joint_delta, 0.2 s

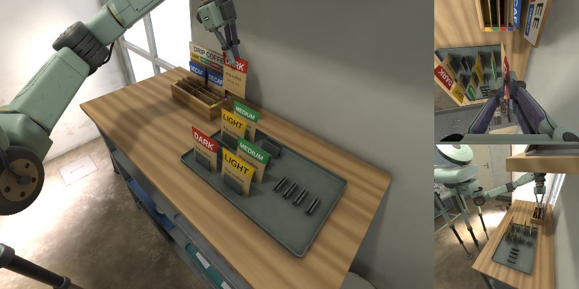R joints -35 99 61 75 -106 -99 55, 808 -109 247, 9 -41 -91, 97 -17 17, 6. Torso joints 618. Base. Camera 268 -412 502, 59 39 -71, 56 -83 2

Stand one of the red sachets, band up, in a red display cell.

R473488499461511482570498 B500500500
